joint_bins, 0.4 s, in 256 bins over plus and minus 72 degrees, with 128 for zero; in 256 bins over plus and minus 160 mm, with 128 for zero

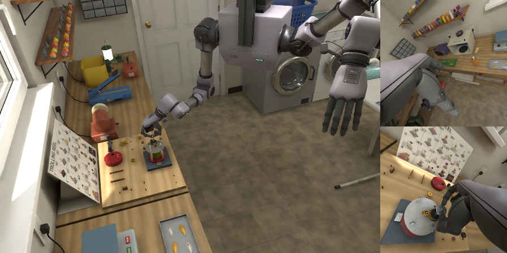R joints -9 6 113 -28 -88 64, 374 -392 158, 1 -1 -100, 42 -91 1, 12, tips 15 26 109, 22 62 110, 5 44 63, -12 42 56, -28 40 51. L joints -23 142 75 -27 43 166, 592 425 635, 0 0 -100, -100 0 0, 96, tips 15 12 123, 26 -105 124, 5 -106 125, -16 -106 122, -40 -102 103. Torso joints 754. Base. Camera 1357 447 1127, -69 -42 -59, -48 88 -7

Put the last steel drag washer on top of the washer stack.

127 127 122 127 134 131 0 128 128 128 128 128 128 128 128 128 128 128 128 128 128 128 128 128 128 128 128 128 255 128 128 128 128 128 128 128 128 128 128 128 128 128 128 128 128 128 128 128
